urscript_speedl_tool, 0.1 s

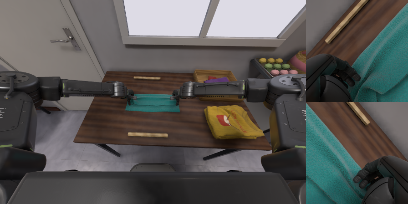R 149 543 405, 2 100 -9, -14 9 99, 51, tips 13 8 104, 18 71 106, 3 71 106, -11 71 102, -23 72 92. L -146 543 406, -2 100 -9, -13 -9 -99, 50, tips 13 -8 105, 17 -71 105, 3 -71 105, -10 -71 102, -23 -73 92. Base. Head 0 54. Camera 1338, 0 81 59, 100 0 0

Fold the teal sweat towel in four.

speedl(in_tool([0.001, -0.009, -0.032, 0.00, 0.00, 0.00]), a=5) # right
rq_move(93) # right
set_thumb([0.000, 0.000, 0.000]) # right
set_index([0.000, 0.000, 0.000]) # right
set_middle([0.000, 0.000, 0.000]) # right
set_ring([0.000, 0.000, 0.000]) # right
set_little([0.000, 0.000, 0.000]) # right
speedl(in_tool([0.001, 0.009, -0.038, 0.00, 0.00, 0.00]), a=5) # left
rq_move(97) # left
set_thumb([0.000, 0.000, 0.000]) # left
set_index([0.000, 0.000, 0.000]) # left
set_middle([0.000, 0.000, 0.000]) # left
set_ring([0.000, 0.000, 0.000]) # left
set_little([0.000, 0.000, 0.000]) # left
set_base([0.000, 0.000, 0.00])
set_head([0.00, 0.00])
